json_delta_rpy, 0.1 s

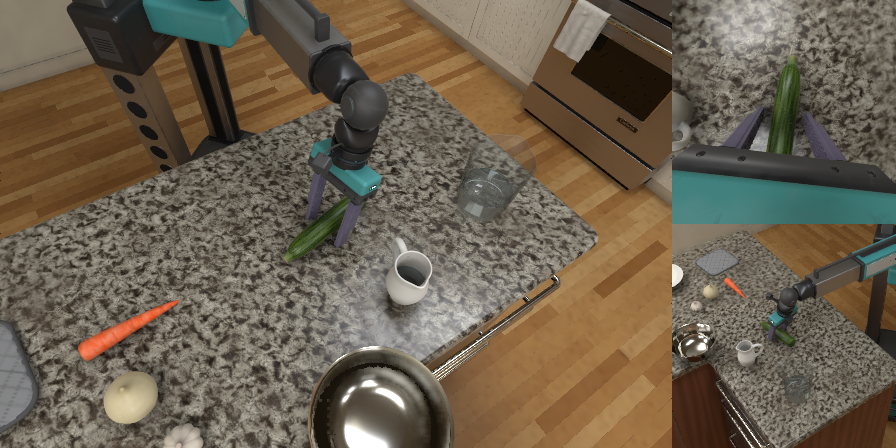R 552 -552 19, -14 -27 -95, -88 47 0, 74. Camera 688 -953 683, -15 52 -84, 95 31 2

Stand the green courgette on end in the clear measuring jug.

{"arm": {"position": {"x": 3.2, "y": 5.6, "z": 0.3}, "rotation": {"roll": -2.8, "pitch": 1.7, "yaw": -0.1}}}
